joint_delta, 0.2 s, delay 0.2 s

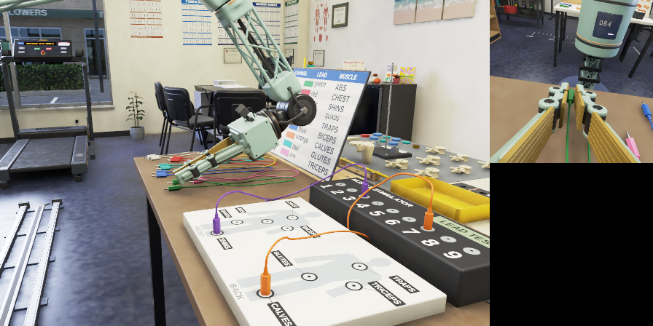R joints 9 72 74 -8 98 -5, 646 -147 833, -90 0 -43, -1 100 1, 12. Torso joints 164. Base. Camera 454 -1122 1117, 33 91 -25, 94 -34 0

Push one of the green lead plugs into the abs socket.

R520401573485408443488 B500500500
